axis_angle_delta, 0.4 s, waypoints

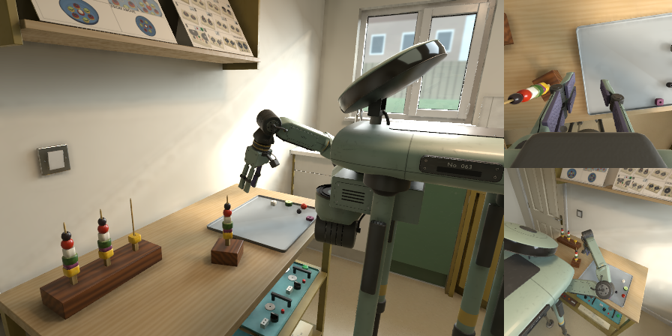R 575 -84 225, 32 -4 -95, -14 -99 -1, 43. Base. Camera 32 809 574, 49 -83 -27, -86 -52 1

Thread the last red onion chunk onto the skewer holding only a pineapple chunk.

position: -5.9 -12.1 -6.2; rotation: 0.10 0.71 -0.70 3.8
base: 0.0 0.0 0.0
